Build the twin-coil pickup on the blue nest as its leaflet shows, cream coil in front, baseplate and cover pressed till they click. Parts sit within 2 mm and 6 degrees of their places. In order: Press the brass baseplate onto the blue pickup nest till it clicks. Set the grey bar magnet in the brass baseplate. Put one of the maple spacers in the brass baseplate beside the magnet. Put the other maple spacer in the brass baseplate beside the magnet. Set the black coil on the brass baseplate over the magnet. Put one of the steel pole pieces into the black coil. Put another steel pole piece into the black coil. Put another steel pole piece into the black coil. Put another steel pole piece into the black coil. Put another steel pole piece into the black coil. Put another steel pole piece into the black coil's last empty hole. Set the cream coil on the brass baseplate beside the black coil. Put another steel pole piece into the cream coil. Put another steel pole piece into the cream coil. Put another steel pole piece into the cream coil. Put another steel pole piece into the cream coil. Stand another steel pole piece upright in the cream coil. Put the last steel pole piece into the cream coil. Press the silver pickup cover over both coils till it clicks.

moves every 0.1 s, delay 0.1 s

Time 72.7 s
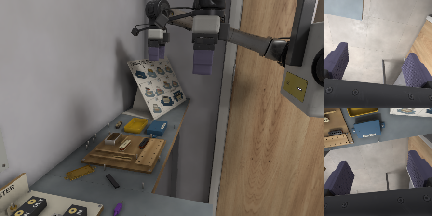C518 R496525477500600500523500597094e559492527 L524521376500600500522500597094e577460316

hold
R503494497
R507484492
R512472486
R516463482
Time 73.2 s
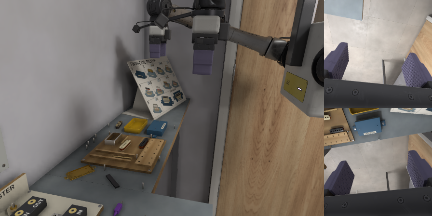C518 R498521475500600500523500597094e559491526 L524521376500600500522500597094e577460316

R518457479
R519455478e508468485
R519456478e511464483
R520456478e514462481
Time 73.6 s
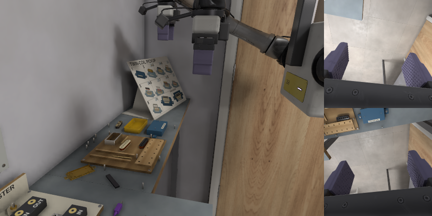C518 R505503466500600500522500597094e562481522 L524521376500600500522500597094e577460316

R520457478e514465480
R519456479e514468479
R516461481e514471479
R513470485e512477482
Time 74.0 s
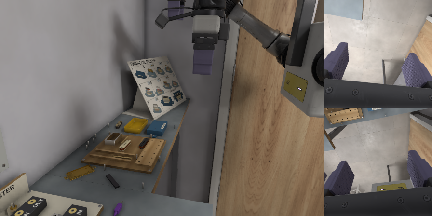C518 R513485458500600500522500597094e567466514 L524521376500600500522500597094e577460316

R509482491
R504492496
hold
hold
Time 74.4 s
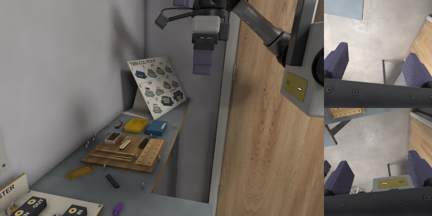C518 R516479454500600500522500597094e571460509 L524521376500600500522500597094e577460316

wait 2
L499500498500499500500
L499499494500498501500
L498499489501497501500
L497499486501496501500e509504491
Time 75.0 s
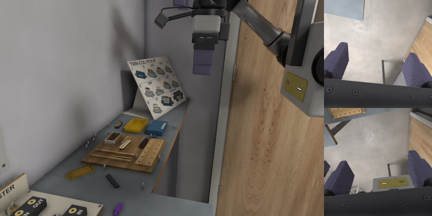C518 R516479454500600500522500597094e571460508 L524521375499600500521500598094e578461315

L496499482502495501500e511504491
L496498479502494502500e514505488
L497499475502493502500e515509485
L497501472502493502500e516511483
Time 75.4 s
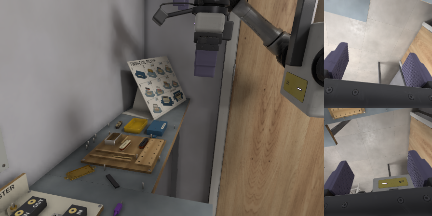C518 R516479454500600500522500597094e571460508 L522520367497600503513498599094e582463311

L497503469503492502500e518514482
L497504467504491502500e519516481
L499506467504491502500e519519481
L499509467505491501500e517522481
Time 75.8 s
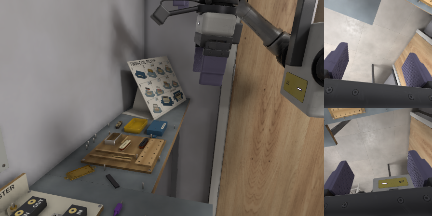C518 R516479454500600500522500597094e571460508 L521521354494600507502493600094e589469304

L499513467505492501500e516526481
L499517469506492500500e514529481
L500521472506493500500e513531482
L499524475506493499500e509533484
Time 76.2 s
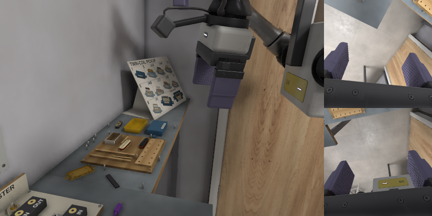C518 R516479454500600500522500597094e571460508 L521527341492599515490484598094e596479296

L498527480506494499500e506535486
L497530485507496498500e502538488
L496531491507497498500e498538491
L494533497506498498500e494539493
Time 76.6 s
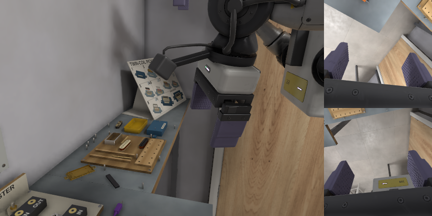C518 R516479454500600500522500597094e571460509 L520539333492597524483475595094e599494290

L492533503505500498500e489537496
L490533509505502497500e484535499
L488532514504503497500e479533501
L487530518503504498500e477530505
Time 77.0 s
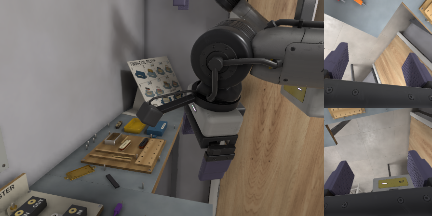C518 R516479454500600500522500597094e571460508 L517552335496595532482468593094e595509288

L486526522501506498500e475527506
Re500499500 L486524525500507498500e472522510
L485521528499507499500e469517512
L484518530498508500500e469512513
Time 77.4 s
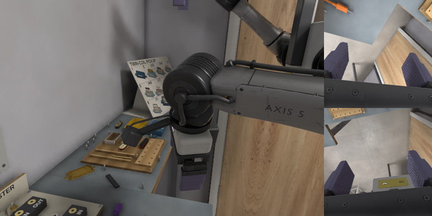C518 R516479454500600500522500597094e571460508 L511563344501594534488467594094e585520290

L484515530497509500500e468508515
L485510527496508500500e469502516
L486507525495508500500e470500517
L486505523494508501500e473496516
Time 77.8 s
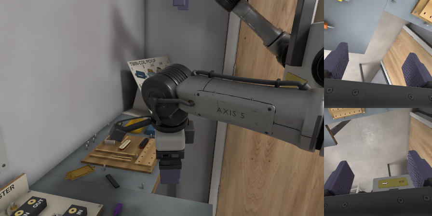C518 R516479454500600500522500597094e571460508 L505568356505596529500471596094e572524296

L487504521493507502500e475493516
L487501519493507502500e476490516
L488498516493507502500e478489516
L489497513492506503500e481488514
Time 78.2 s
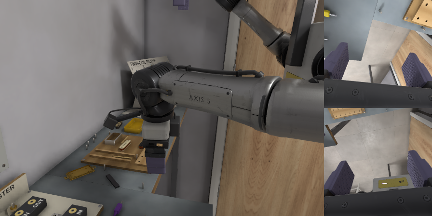C518 R516479454500600500522500597094e571460508 L499570364506598519511481598094e561521303

Re500499501 L490496511492505503500e484487513
L491496509493504503500e487487512
L492496507494504502500e489487511
L493495505495503502500e492489508
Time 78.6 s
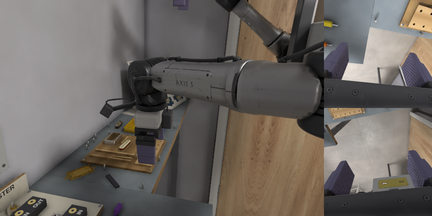C518 R516479454500600500522500597094e571460508 L495568368503600508518492598094e554516309

L494496503495502502500e492493508
L494496502496502502500e494493506
L496499502497502501500e496493505
L498498501498501501500
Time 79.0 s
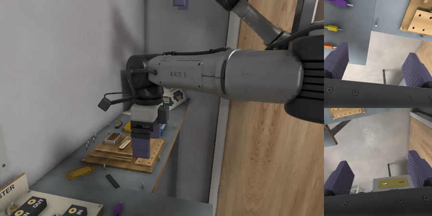C518 R516479454500600500522500597094e571459509 L492566370500600501522499598094e551513312

hold
L500498500
hold
hold
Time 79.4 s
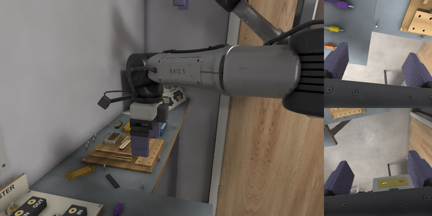C518 R516479454500600500522500597094e571460508 L492566370500600500522500597094e550511313

hold
B504500500
B516500500
B532500500
B546500500
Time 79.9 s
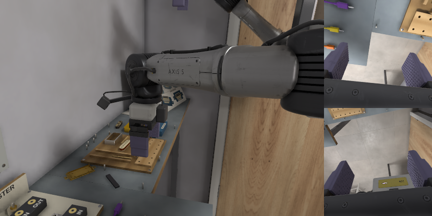C518 R515479455500600500522500597094e569460509 L491566370500600500522500597094e548511313

B556499500
B560499500
B559500500
B553500499
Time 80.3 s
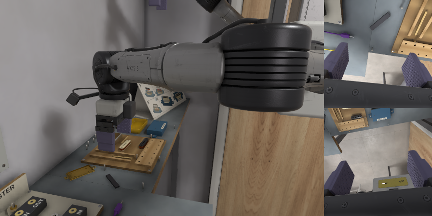C518 R493479460500600500522500597094e548460514 L469566376500600500522500597094e527511318

B543500499
B528500500
B512500500
hold
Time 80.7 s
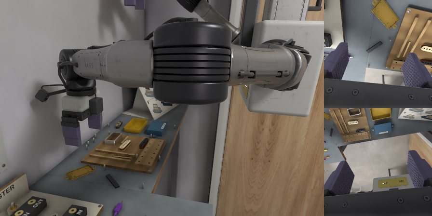C518 R474478464500600500523500597094e530460518 L450566380500600500523500597094e509511323

hold
hold
hold
hold
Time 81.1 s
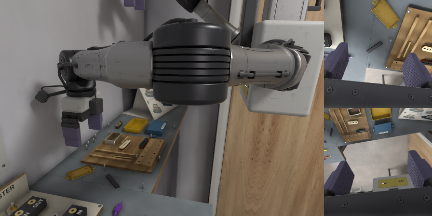C518 R475479464500600500523500597094e530460518 L451566380500600500523500597094e509511323

hold
hold
hold
L499496501500508500460
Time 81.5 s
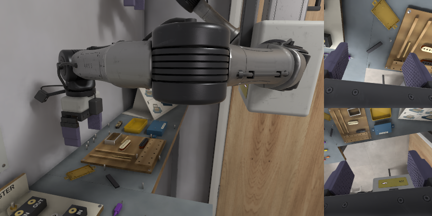C518 R475479464500600500523500597094e530460518 L451566380500600500523500597094e509511323

L498493501500517500460
L497494502500527500460
L496498503500534500500
L495500504500538500500
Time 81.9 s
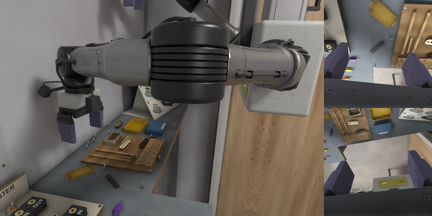C518 R475479464500600500523500597094e530460518 L450564380500600500543500590094e508511323

L495500504500539500461e496497505
L495500504500539500500
L495499503500539500500
L495500503500539500500
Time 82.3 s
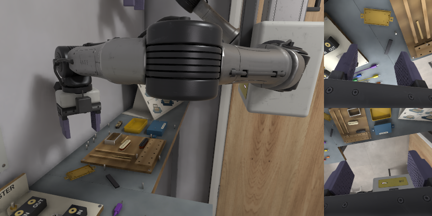C518 R475479464500600500523500597094e530461518 L448564382500600500584500555061e507511325

L495501504500539501500
L495500504500539501500
L496500503500539500500e496497505
L496503503499539500500
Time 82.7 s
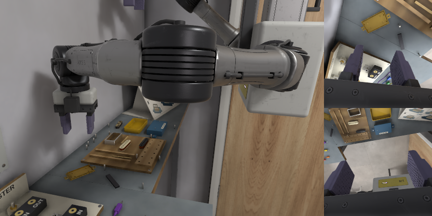C518 R475479464500600500523500597094e530461518 L446564383499600500600501502049e505512327

L495508503500539500500
L495521504500538500500
L496534503500536500500
L498547503500528500500
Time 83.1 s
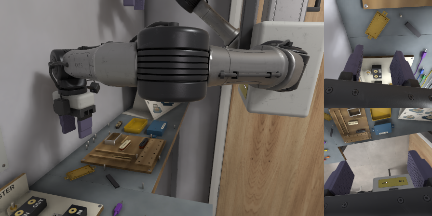C518 R475479464500600500523500597094e530461518 L444568385500600500586500450049e503513329

L498553501500518500500e495518507
L499548501500510501500
L499536500
L500520500500501500500
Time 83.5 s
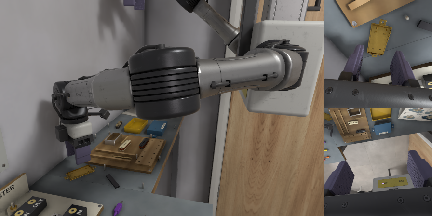C518 R475479464500600500523500597094e530460518 L443587385500600500567500426049e501520331

L500507500
hold
hold
L501505500
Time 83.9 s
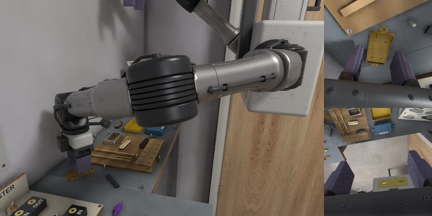C518 R475479464500600500523500597094e530460518 L443593385500600500567500425049e500523332

L501510500
L501511500
L500508500500500500484
hold
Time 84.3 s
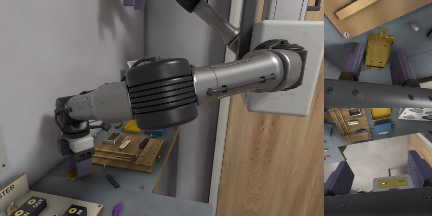C518 R475479464500600500523500597094e530460518 L443596385500600500567500426049e500524332

L500502500
L500501500
hold
hold
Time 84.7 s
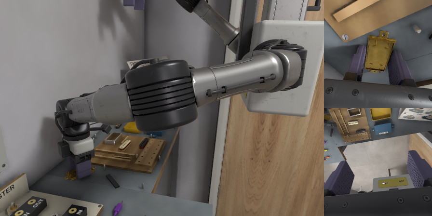C518 R475479464500600500523500597094e530460518 L443597385500600500567500426036e500525333

hold
L500500500500500500497
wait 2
L501487501
L503474505500499500500
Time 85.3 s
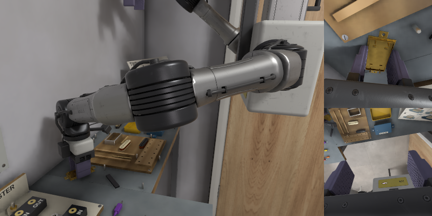C518 R475479464500600500523500597094e530460518 L443597385500600500567500426035e500525333

L511470517500496500500e500485499
L521476530500493500500e497486503
L529486541500491500500
L532495545500490500500
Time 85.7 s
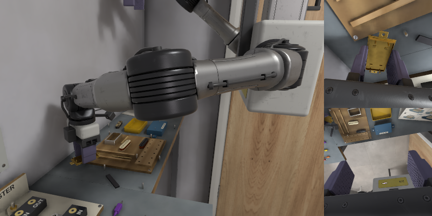C518 R475479464500600500523500597094e530460518 L448587392500600500570500429035e500520332

L533499546500490500500
L533500546500490500500
L532500545500490499500e486499523
L532500545501490499500e485498527
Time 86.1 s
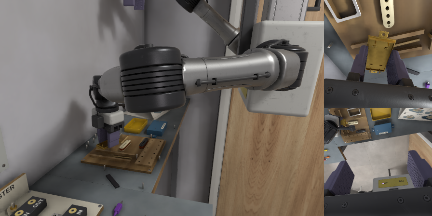C518 R475479464500600500523500597094e530460518 L461585410499600500580500440035e495520339

L532500546501489500500
L533500546500489500500
L533500546500490500500
L532500545500490500500
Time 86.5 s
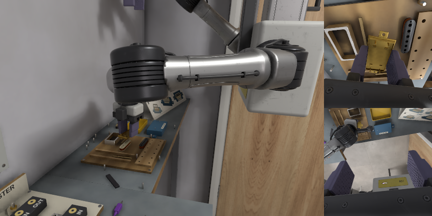C518 R475479464500600500523500597094e530460518 L474585429499600500588500453035e489520351

L532500545500490500500e487501543
L532500546500490499500
L532500546501489499500
L531501544501490500500
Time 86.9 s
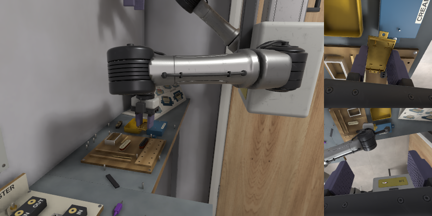C518 R475479464500600500523500597094e530461517 L487586448500600499594500465035e483521369

L524506533500492500500
L516511521500495500500
L507509509
hold
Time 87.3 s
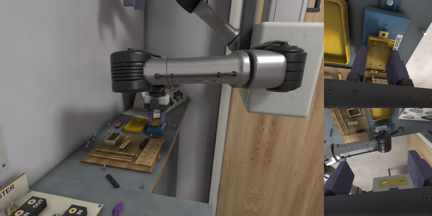C518 R475479464500600500523500597094e530461517 L497588463500600500597500477035e482525384

L499500500
hold
hold
L500502499
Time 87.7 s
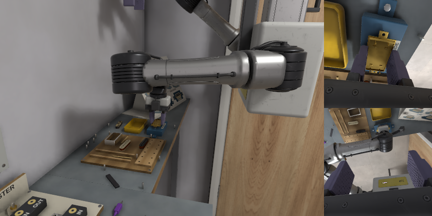C518 R475479464500600500523500597094e530461517 L498589463500600500597500477035e482525385

L500504499
L500505500
L500505500
hold
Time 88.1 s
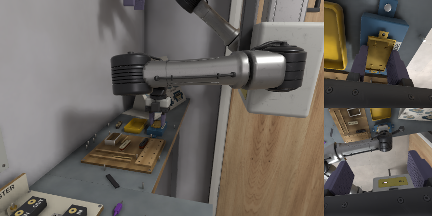C518 R475479464500600500523500597094e530461517 L498590463500600500597500477035e482526385

L500502500
hold
hold
Re499496503 L500503500
L500505500
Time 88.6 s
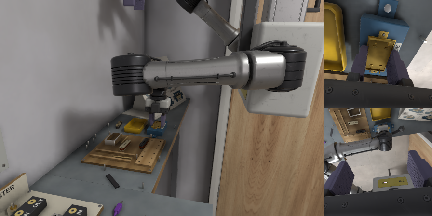C518 R475479464500600500523500597094e530461517 L498591463500600500597500477035e482527385

L500508500
L500511500
L500513500
L500515500
L500516500
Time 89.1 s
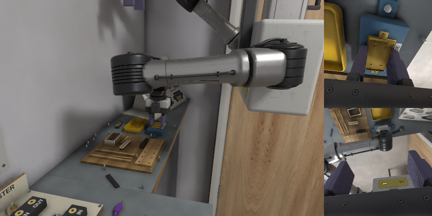C518 R475479464500600500523500597094e530460518 L498591463500600500597500477035e482526386

L500517500
hold
hold
L499511500
L499507500
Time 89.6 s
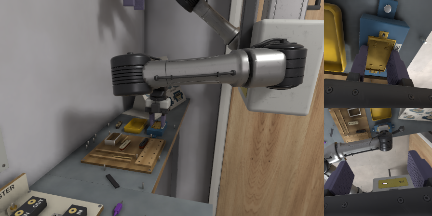C518 R475479464500600500523500597094e530460518 L498591463500600500597500477035e482527386

L499503500
L499501500
L499499500
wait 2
L499499500500500500508
hold
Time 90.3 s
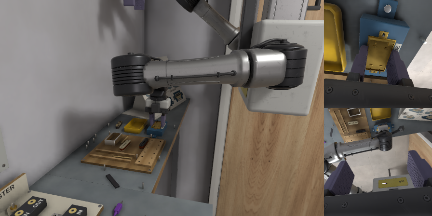C518 R475479464500600500523500597094e530460518 L498591463500600500597500477035e482527385

hold
hold
hold
hold
hold
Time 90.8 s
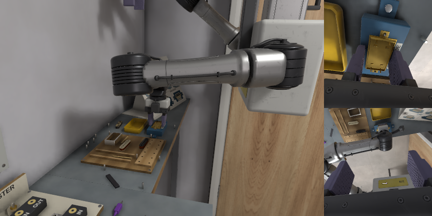C518 R475479464500600500523500597094e530460518 L498591463500600500597500477043e482526385

hold
L500489498500499500500
L498479492500498500482
L491482475500493500500
L485493458499488500500
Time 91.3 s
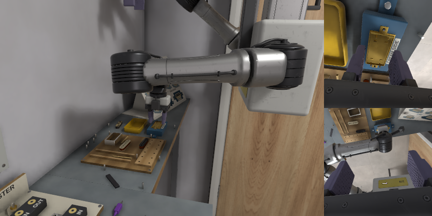C518 R475479464500600500523500597094e530460518 L498587462500600500598500478043e482524384

L482499449499486500500e507493448
L482500448500486500500
L482501449500485500500
L482500448500485500500
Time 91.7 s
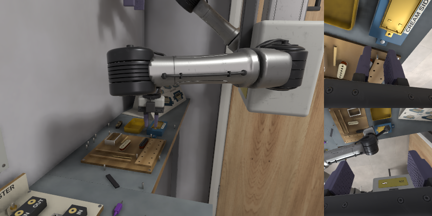C518 R475479464500600500523500597094e530460518 L491585443500600500600500496025e485521364

L482501448500485500500
L482500448500486500500e523495452
L482500449499486500500
L482500449499485500500
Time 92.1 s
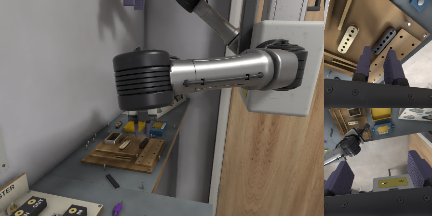C518 R475479464500600500523500597094e530460518 L484585422500600500598500517025e493521343

L482501448500485500500
L482500448500486500500
L482500448500486500500
L482501449500485500500
